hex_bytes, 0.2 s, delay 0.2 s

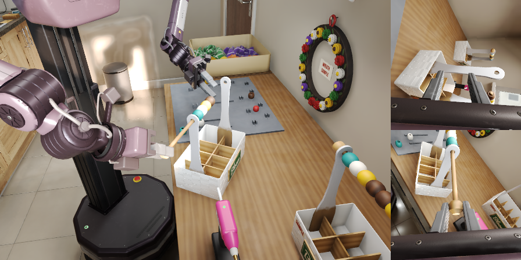R -89 385 469, 59 63 51, 81 -46 -38, 23. L 39 456 892, 56 35 -75, 10 -93 -36, 42. Base. Camera 656, -3 57 82, 100 5 0

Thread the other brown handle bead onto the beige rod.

800800800800800800E10A015D783BA809AA9869EB800800800
